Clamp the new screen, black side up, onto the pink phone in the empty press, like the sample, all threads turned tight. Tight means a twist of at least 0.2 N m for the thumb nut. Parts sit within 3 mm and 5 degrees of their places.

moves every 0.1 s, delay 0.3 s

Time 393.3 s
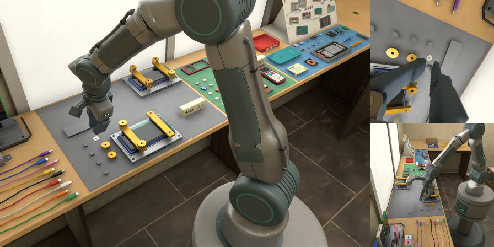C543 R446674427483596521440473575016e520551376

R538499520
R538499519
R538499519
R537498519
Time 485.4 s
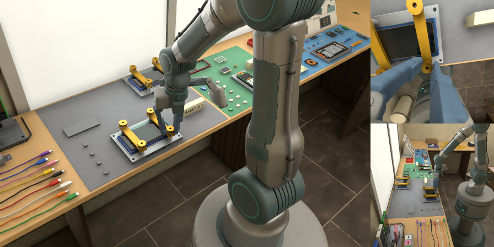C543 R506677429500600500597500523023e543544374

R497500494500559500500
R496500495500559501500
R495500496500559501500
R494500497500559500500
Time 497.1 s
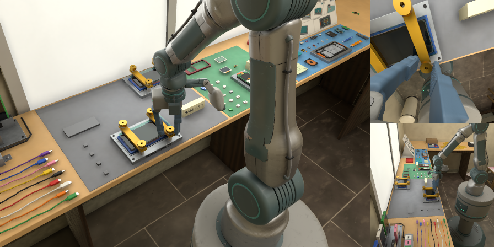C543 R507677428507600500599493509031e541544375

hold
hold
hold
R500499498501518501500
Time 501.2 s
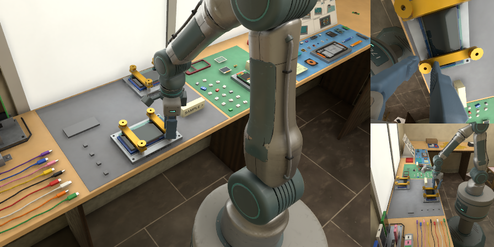C543 R502678432500600506489494599031e541544375

R496499493500441501500
R498499492499441501500
R500499491499441500500
R501499491500441500500
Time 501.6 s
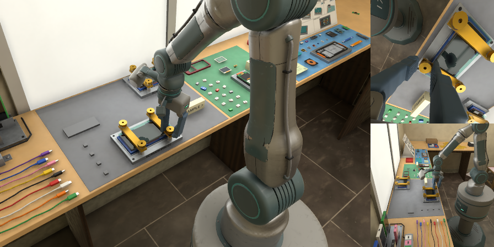C543 R499678430496600503410495544031e541544375

R502499491500441501500
R504498492499442500500
R506499494499442500500
R507499495500441500500
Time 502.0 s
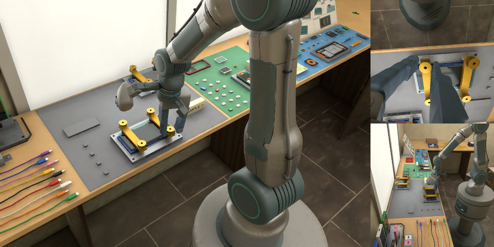C543 R499678427495600498409495458031e542544375

R508499496500441500500
R508499498500441500500
R508499500500441500500
R508499501500441499500
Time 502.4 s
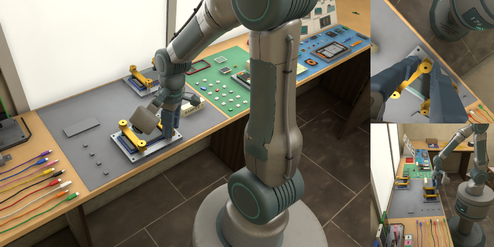C543 R502678424499600494475494403031e542544375

R508499503500442499500
R506499505500442500500
R505499506500441500500
R504499506500442500500
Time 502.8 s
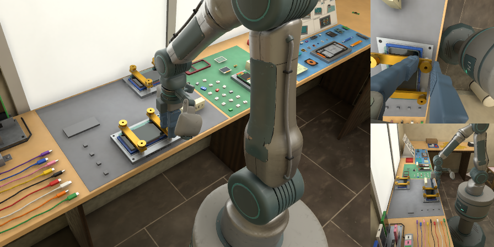C543 R505678425504600495559494420031e542544375

R501499505501449499500
R499499504501459500484
R499498502500476500500
R499498501
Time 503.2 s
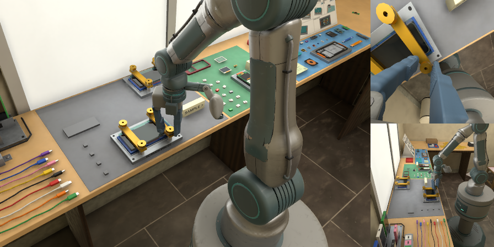C543 R507678428506600499600494493031e542544375

R499499499501499500500
R500499499
hold
hold
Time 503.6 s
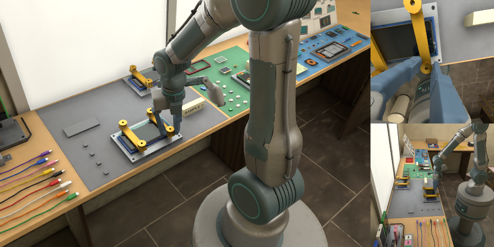C543 R506678429507600501597493523025e541545375

hold
R500499497500518500500
R500499495500536500500
R499499493500548500500
R498499493500555500500
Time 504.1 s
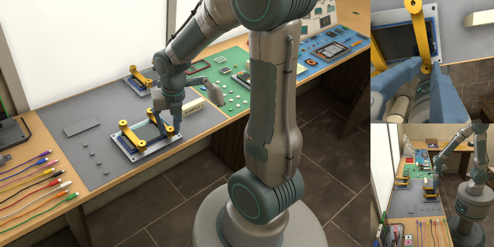C543 R506678429507600502598493520024e541544375

R496499493500558500500
R495499494500559501500
R494499495500559501500
R493499496500558501500
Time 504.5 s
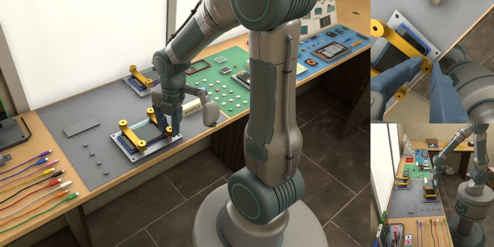C543 R506678427507600498590493458024e541545375

R493499498500558501500
R492499499500559501500
R493499501500559501500
R493499502500558501500
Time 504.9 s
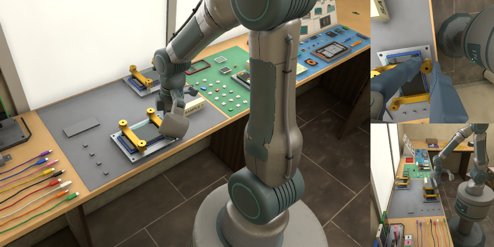C543 R504678425502600494514494401024e541545375

R494499504501558501500
R495499505501559500500
R496499506501559500500
R498498506501559501500
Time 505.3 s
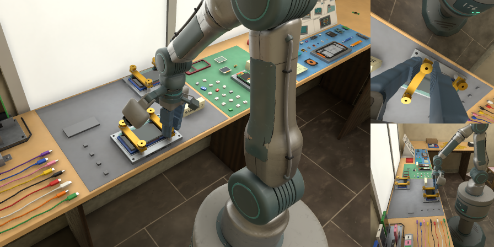C543 R501678426497600495432494427024e541545375

R500498506501559501500
R501498506501558500500
R503498506501558500500
R504498505501559500500
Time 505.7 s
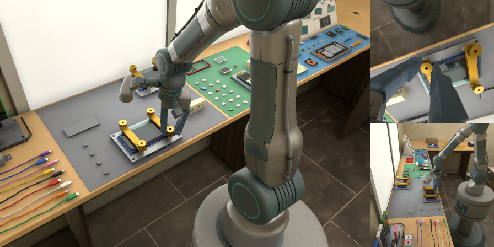C543 R500678428495600499400495496024e542544375

R505498504501559500500
R506498503501559500500
R507498501501559499500
R507498500501558499500
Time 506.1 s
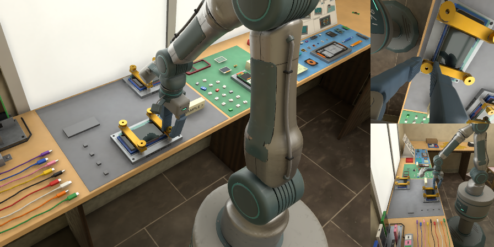C543 R501678430496600503433495574024e542544375

R506498499501552499500
R505498498501542500510
R503498498501524500507
R501498499500508499500
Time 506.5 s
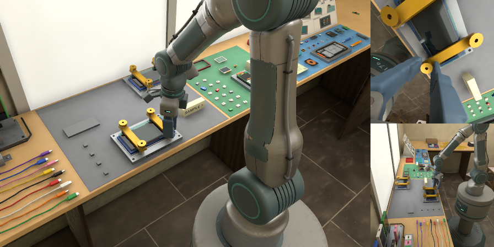C543 R503678431501600505515495599024e542544375

hold
R500499499500497500500
R499499500500482500500
R498499502500466500500
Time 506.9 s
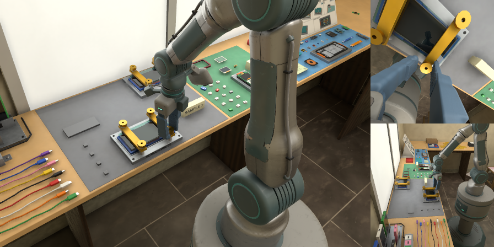C543 R505677431503600505553494585033e542544375

R495499502500453500500
R493499501500445500500
R493499498500441501500
R493499496500441501500
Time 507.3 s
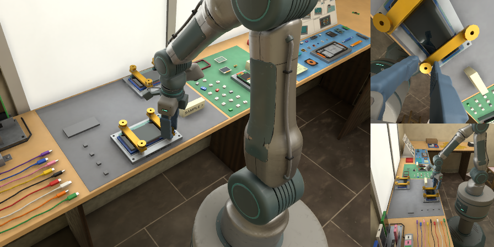C543 R504678432502600505520494598031e542544375

R494499495500441501500
R494499494500441501500
R496499493500441501500
R498498491500441500500
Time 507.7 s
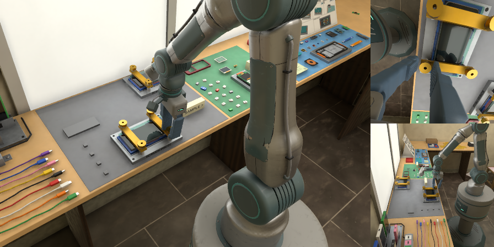C543 R500678431497600504438495578031e542544375

R500498491500442500500
R501499491500442501500
R503499492500441501500
R504499492499441500500
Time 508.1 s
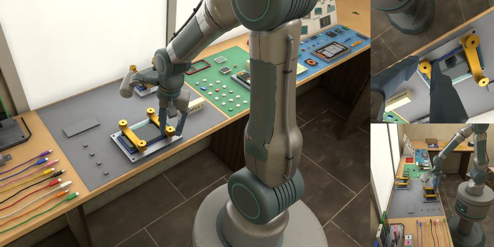C543 R499678429495600500401495512031e542544375

R506499493499441499500
R507499495500441500500
R508499496500441500500
R508499498500441500500
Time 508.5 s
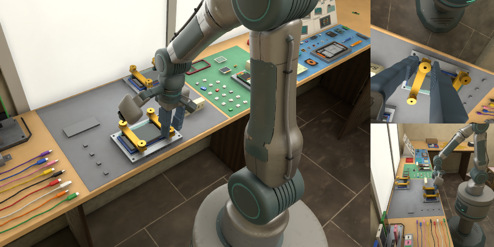C543 R500678425497600495436494423031e542544375

R508499500500442500500
R509499502500442499500
R508499503500441499500
R506499504500441500500
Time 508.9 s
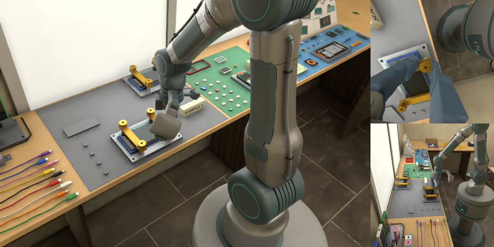C543 R503678424501600494508494401031e542544375

R505499506500442500500
R504499506500443499500
R501499506500449499500
R499499504501458500484
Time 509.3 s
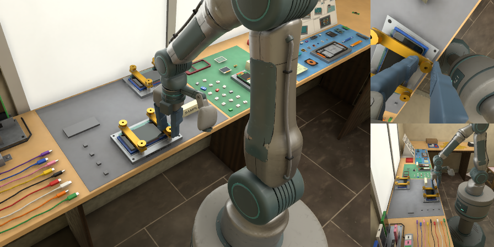C543 R506678426505600496582494444031e542544375

R499499502501475500500
hold
hold
hold
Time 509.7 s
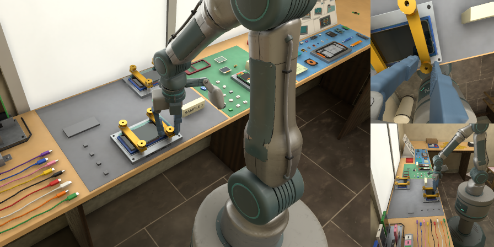C543 R506678429507600501598493521031e541544375

hold
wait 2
R500498498500516501500
R500498496500534501500
R499498494500546500500
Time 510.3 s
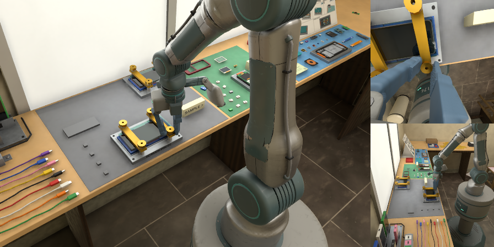C543 R506678429507600502597493523025e541544375

R498498494500552500500
R497498494500555500500
R496498494500556500500
R495498495500556500500
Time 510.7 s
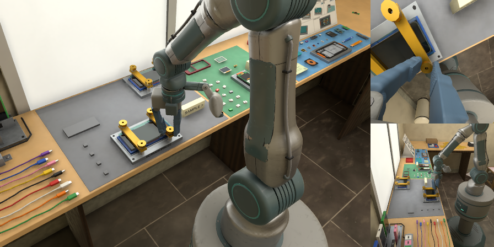C543 R506678427507600499598493481025e541545375

R494498496500555501500
R494498497500555501500
R493498499500555501500
R493498500500555500500
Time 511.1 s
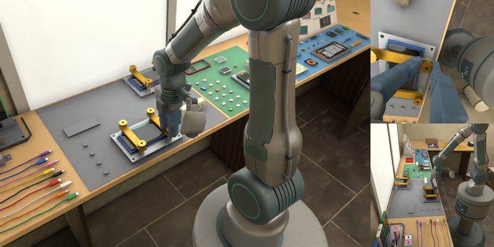C543 R505678425505600495560493420025e541545375

R494498501500555500500
R494498503501555501500
R495498504501555501500
R496498504501555500500
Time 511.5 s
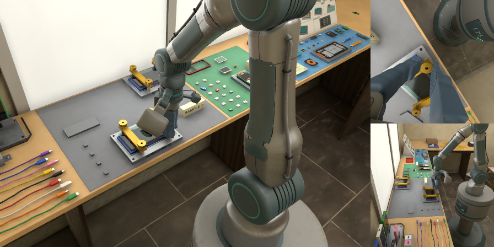C543 R502678425500600494471494404025e541545376

R497498505501555500500
R498498506501556500500
R499498506501555500500
R500498504501549501500
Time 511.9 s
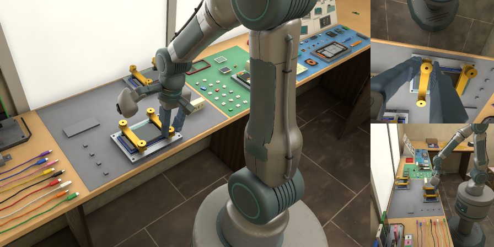C543 R500678427496600496410495457025e541545375

R500498503501540501500
R499498502501523501500
R499498501501508500500
R499498500501502500490
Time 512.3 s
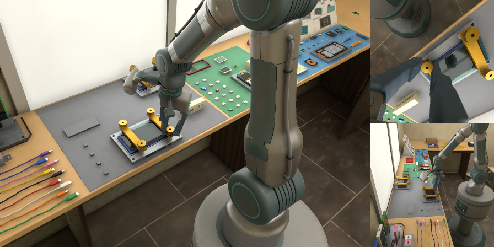C543 R500678429495600501406495534023e542544375

hold
R498498500
hold
hold
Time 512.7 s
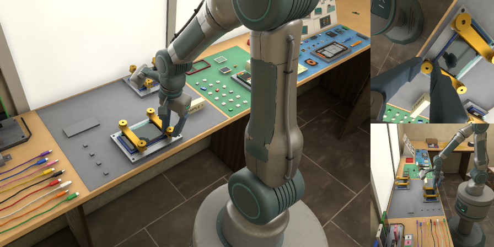C543 R500678430496600503415495552023e542544375

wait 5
R499498501500513501500
R500498503500527501500
R502498503501537500500
R503498503501541500500
R503498502501539500490
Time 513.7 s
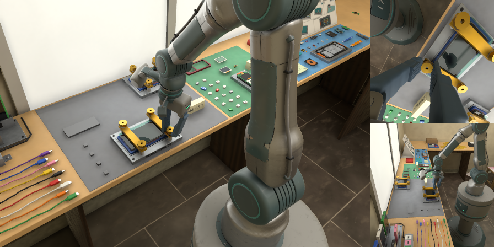C543 R501678430496600503418495558023e542544375

R503498502501532500500
R502499501501519500500
hold
hold
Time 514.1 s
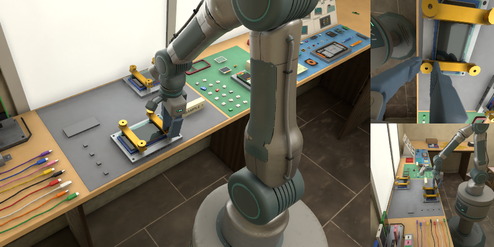C543 R501678431498600504455495589025e542544375

hold
hold
R502499501501512500500
R504499501501525500500
R505499501501535500500
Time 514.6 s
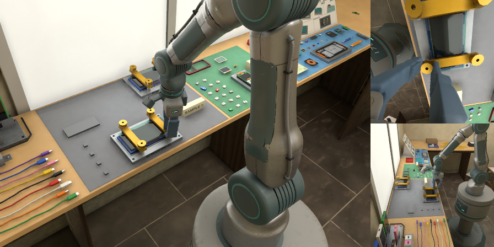C543 R502678431499600505478495597023e542544375

R505499500500541500500
R505499499500539500500
R504499498500532500500
R503499499501519499500
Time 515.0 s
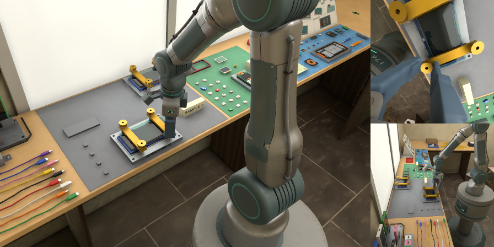C543 R503678431501600506508494599024e542544374

hold
R501499500500500500500
hold
hold
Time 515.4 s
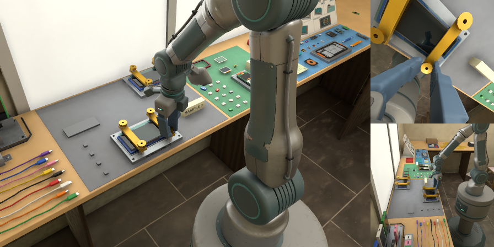C543 R505678431504600505552494585023e542544375

R501499500500499500510
R501499500500499500508
hold
hold
R501499500500496500500
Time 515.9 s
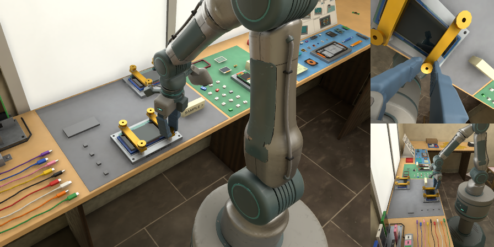C543 R505678431504600505553494584023e542544375

R499499501500482500500
R497499502500466500500
R495499502501453500500
R493499501501445500500
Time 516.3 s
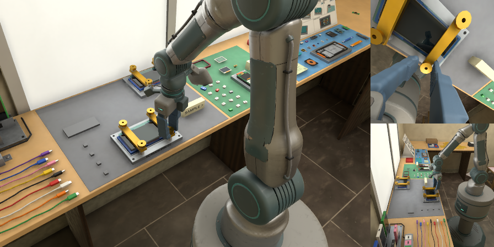C543 R505678431503600505551494586031e542544375

R493498498500441500500
R493498496500441500500
R494499495500441501500
R494499494500441501500
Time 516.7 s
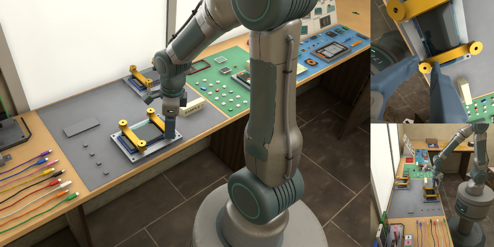C543 R502678432500600506488494599031e541544375

R496499492500441501500
R497499491500441500500
R499499491500442500500
R501499491499442500500
